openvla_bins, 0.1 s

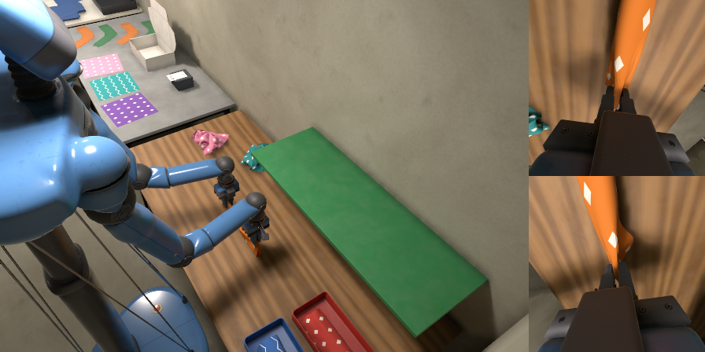R -34 249 1464, -2 70 71, 83 -39 40, 11. L -156 116 1591, -2 70 71, -83 38 -40, 14. Base. Camera 1348, 2 -70 -72

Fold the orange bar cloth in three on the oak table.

129 122 122 131 132 125 26 129 122 123 131 132 125 34 128 128 128
